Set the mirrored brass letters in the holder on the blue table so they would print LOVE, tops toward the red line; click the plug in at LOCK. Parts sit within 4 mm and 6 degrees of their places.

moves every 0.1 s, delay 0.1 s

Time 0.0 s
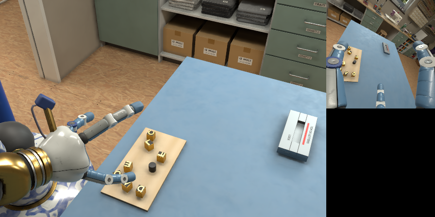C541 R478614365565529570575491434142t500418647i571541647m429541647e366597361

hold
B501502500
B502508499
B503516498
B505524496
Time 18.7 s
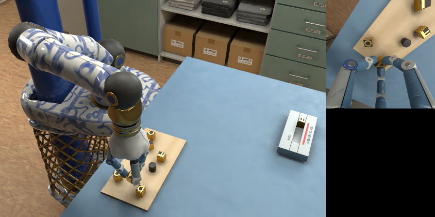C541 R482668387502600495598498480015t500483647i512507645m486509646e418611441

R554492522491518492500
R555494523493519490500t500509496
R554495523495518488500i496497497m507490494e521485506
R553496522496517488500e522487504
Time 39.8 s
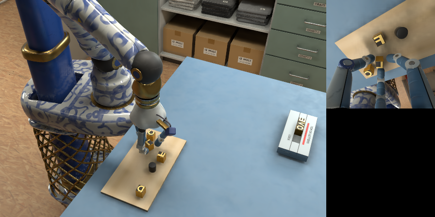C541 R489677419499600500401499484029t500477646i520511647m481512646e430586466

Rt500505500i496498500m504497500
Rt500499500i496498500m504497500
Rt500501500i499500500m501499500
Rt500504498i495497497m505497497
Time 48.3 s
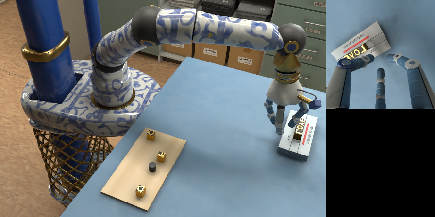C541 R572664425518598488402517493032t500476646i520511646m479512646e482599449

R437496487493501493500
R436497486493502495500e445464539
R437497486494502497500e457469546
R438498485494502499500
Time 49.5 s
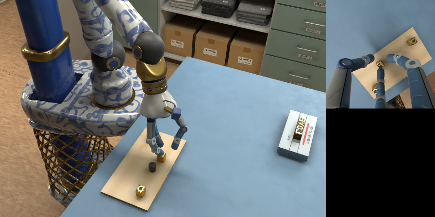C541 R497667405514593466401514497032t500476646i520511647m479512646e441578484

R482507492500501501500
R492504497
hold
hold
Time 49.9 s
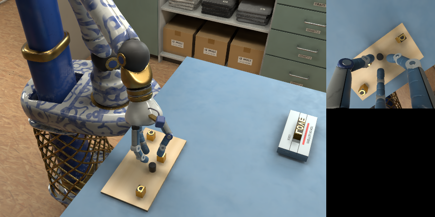C541 R490669403513593466401513498032t500476646i520511647m479512646e437579484

R502502496507500503500e504503482
R502505493515500506500e500511460
R503508490519500507500e496519447
R502509490521500508500e498526440
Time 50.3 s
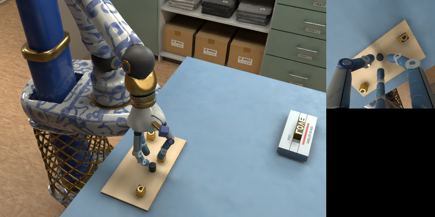C541 R491670401508598480400508499032t500476646i520511647m479512646e437581475

R503510492518500508500e503524449
R502511496509500505500e504515472
R500509500
R500507501
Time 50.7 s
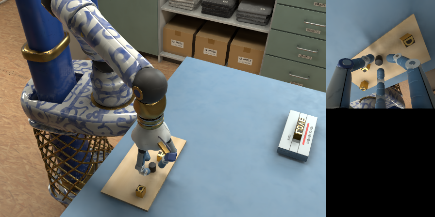C541 R491675399500600500400500500032t500476646i520511647m479512646e437590455

R501504500t500504500i496498500m504498500
R500502500
Rt500504500i496498500m504498500
R500500500t500504500i495498500m504497500
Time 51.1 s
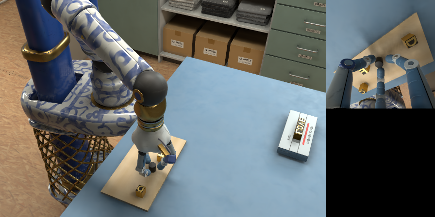C541 R491676399500600500400500500025t500479646i518510647m482511646e437591455

Rt500504500i496498500m504498500
Rt500504500i496497500m504497500
R500500500t500499500i496497500m499500500
R500498500t500499500i496497500m499500500
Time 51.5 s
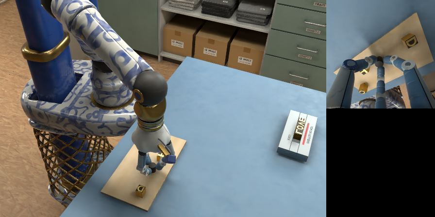C541 R492676399500600500400500500018t500482647i513508647m485510647e437591455

R500493500i495498500
R500488500i495498500
R500485500i495497500
R507483502499500499500t500504498i495497497m505497497
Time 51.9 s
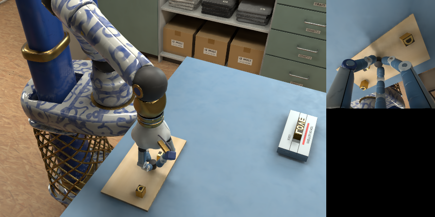C541 R492673399500600500400500500017t500481647i509505647m483510647e438590456

R521483505495500497500t500510495i489494492m513492493
R536484508491499495500t500515493i484491487m519489489
R548488512489498494500t500515493i484491488m519489489
R554491513489498492500t500515493i484491489m520488489
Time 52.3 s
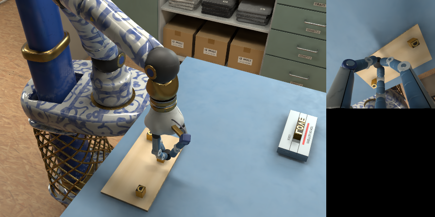C541 R503666402505599490400505499011t500483646i506503645m485509646e441587460

R557493513490499491500t500517492i482490487m522486487
R557495513492499490500t500519490i480488484m523485484
R557497513493498490500t500515492i483491487m519488486
R556498512495498491500
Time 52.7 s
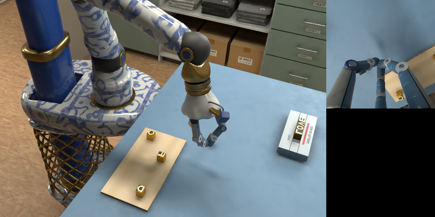C541 R528663407518596477402517495000t500489643i500499641m492505643e449584464

R557498512498498492500t500498503i504504506m498501504
R557500512502497493500t500499503i503503506m498500504
R558501512506497496500t500500502m499499502
R558502511510497498500t500504500i501501502m504497500
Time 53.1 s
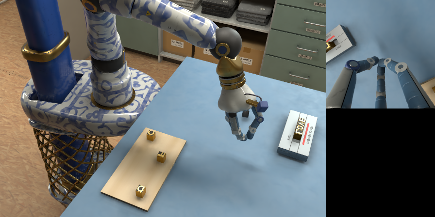C541 R553662413528593478404527492003t500487647i503501646m490507647e460588457

R558503511512497500500t500505500m505497500
R555504510513497502500t500505500m505497500
R550506509513497504500t500506499m506497499
R542509508512498504500t500504498i497498497m505497497
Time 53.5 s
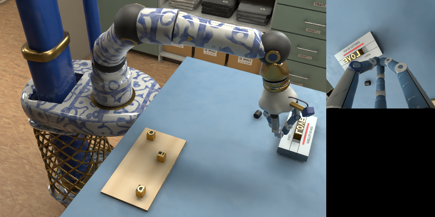C541 R580663419525597500404525493000t500491648i505503648m492505648e488607444

R531511507509499504500t500505497i494496496m508496496
R518509505505499502500i494496496
R508504502t500505498
hold
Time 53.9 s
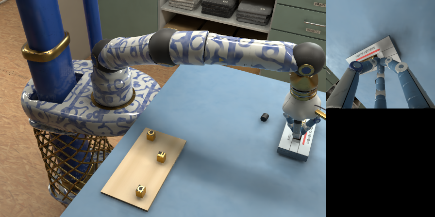C541 R589667421521597510403522493000t500491647i505503647m493504648e501618444

hold
Rt500504498m506496496
R499500500500500500500i495496497
hold
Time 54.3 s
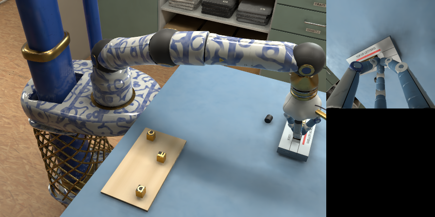C541 R589667421522597510403522493000t500491647i505503647m493504648e501618445

hold
Ri495497497m505497497
hold
hold
R499499506497498499500t500501498i498498497m503498497
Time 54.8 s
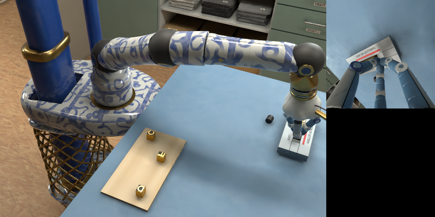C541 R589667421522597510403522493000t500491647i505503647m492503647e501618444

R495499516494495497500t500494499i506503499m496503499
R491498524489490495500t500487500i514507500m488507500
R490498527484485493500t500486500i516508500m486508500
R490498530480479493500m489506500
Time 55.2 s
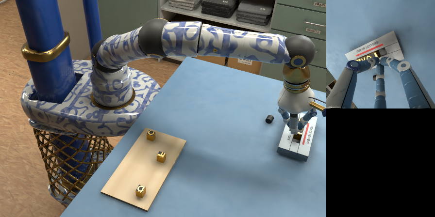C541 R587666429527596499406526479014t500483646i512506646m487507647e489605447

R489499530479474495500t500496500i506504500
R490501530485470502500m498501500
R491503527493470512500m500501500
R494504520500474519500
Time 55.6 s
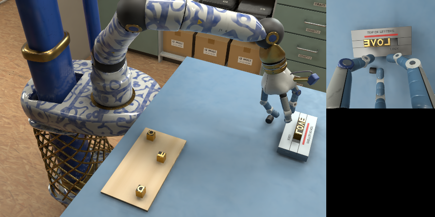C541 R583666440534593486421520442031t500476647i521511646m479511646e482597452

R497506516505478523500i499500500m501500500
R498509512506484521500
R499512508506489516500
R499509504504494510500
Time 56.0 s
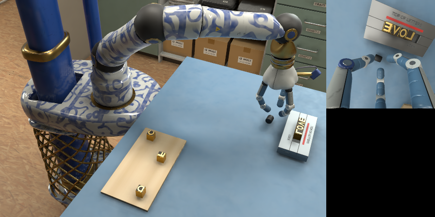C541 R581669448508600496441502419031t500476647i520511646m480511646e494606450

hold
hold
R499501501t500499500i501501500m499501500
R498505502t500498500i502501500m498501500
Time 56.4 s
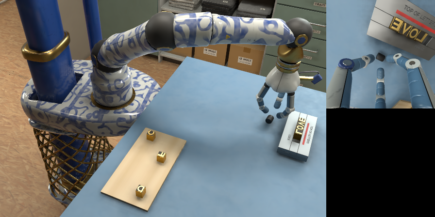C541 R580671449500600500446500416030t500476647i520511646m480511646e499610450

R497508502500501500500
R498511501
R499514501
R500513500
